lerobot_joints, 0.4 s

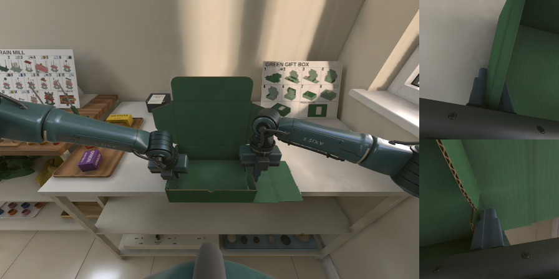R joints 75 37 -82 99 -99 93 62, 452 -149 44, -6 -2 -100, -2 -100 2, 0. L joints 101 30 -122 108 -111 59 85, 483 123 22, 34 1 -94, 0 -100 -1, 9. Torso joints 341. Base. Head 0 39. Camera 114 0 480, 78 0 -63, 0 -100 0
{"right_j1.pos": 75.0, "right_j2.pos": 36.7, "right_j3.pos": -81.7, "right_j4.pos": 98.5, "right_j5.pos": -99.3, "right_j6.pos": 93.4, "right_j7.pos": 62.0, "right_grip.pos": 0, "left_j1.pos": 101.0, "left_j2.pos": 30.4, "left_j3.pos": -122.2, "left_j4.pos": 107.7, "left_j5.pos": -110.7, "left_j6.pos": 58.8, "left_j7.pos": 85.0, "left_grip.pos": 8, "t1.pos": 340.6, "forward.pos": 0.0, "left.pos": 0.0, "turn_left.pos": 0.0, "pan.pos": 0.0, "tilt.pos": 39.0}

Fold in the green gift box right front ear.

{"right_j1.pos": 74.2, "right_j2.pos": 26.9, "right_j3.pos": -82.5, "right_j4.pos": 98.2, "right_j5.pos": -98.6, "right_j6.pos": 95.1, "right_j7.pos": 71.4, "right_grip.pos": 0, "left_j1.pos": 100.5, "left_j2.pos": 30.1, "left_j3.pos": -122.8, "left_j4.pos": 107.7, "left_j5.pos": -113.1, "left_j6.pos": 58.6, "left_j7.pos": 86.3, "left_grip.pos": 0, "t1.pos": 340.2, "forward.pos": 0.0, "left.pos": -0.1, "turn_left.pos": 0.0, "pan.pos": -0.1, "tilt.pos": 39.0}
